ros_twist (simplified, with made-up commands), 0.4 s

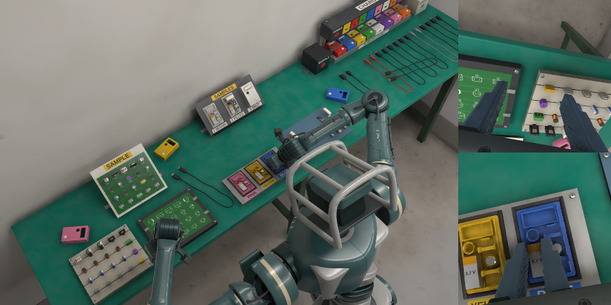R 441 -149 41, 46 1 -89, 0 -100 0, 16. L 344 392 133, 22 13 -97, -1 99 14, 60. Base. Camera -282 543 1474, 49 -33 -81, -60 -80 -3

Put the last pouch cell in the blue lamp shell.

right_twist: {linear: {x: 0.000, y: -0.001, z: 0.008}, angular: {x: -0.01, y: 0.00, z: 0.00}}
right_gripper: {position: 0.031}
left_twist: {linear: {x: 0.000, y: 0.000, z: 0.000}, angular: {x: 0.00, y: 0.00, z: 0.00}}
left_gripper: {position: 0.060}
cmd_vel: {linear: {x: 0.000, y: 0.000}, angular: {z: 0.000}}
